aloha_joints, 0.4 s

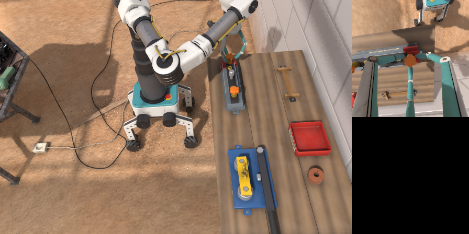R joints 61 68 -47 113 -96 106 168, 434 -309 941, 0 0 -100, 62 78 0, 41, tips 0 -27 199, 24 13 199, -23 14 199. Torso joints 323. Base. Camera 294 -1316 1865, -8 60 -80, 99 0 -11
[1.058, 1.185, -0.813, 1.973, -1.682, 1.849, 2.934, 0.24, 0.000, -0.027, 0.199, 0.024, 0.013, 0.199, -0.023, 0.014, 0.199, 0.323, 0.000, 0.000, 0.000]

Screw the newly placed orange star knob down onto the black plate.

[1.092, 1.200, -0.855, 1.978, -1.670, 1.828, 2.282, 0.24, 0.000, -0.027, 0.199, 0.024, 0.013, 0.199, -0.024, 0.014, 0.199, 0.322, 0.000, 0.000, 0.000]
